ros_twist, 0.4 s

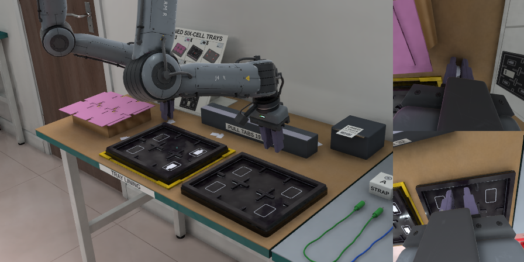R 265 -341 100, 21 0 -98, 0 -100 0, 24. L 353 196 17, 3 14 -99, 98 -22 0, 13. Base. Camera -727 -1087 732, 62 66 -42, 70 -71 -7

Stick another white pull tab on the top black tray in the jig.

right_twist: {linear: {x: 0.000, y: 0.000, z: 0.000}, angular: {x: 0.00, y: 0.00, z: 0.00}}
right_gripper: {position: 0.024}
left_twist: {linear: {x: -0.001, y: -0.001, z: -0.012}, angular: {x: -0.01, y: -0.02, z: 0.00}}
left_gripper: {position: 0.010}
cmd_vel: {linear: {x: 0.000, y: 0.000}, angular: {z: 0.000}}
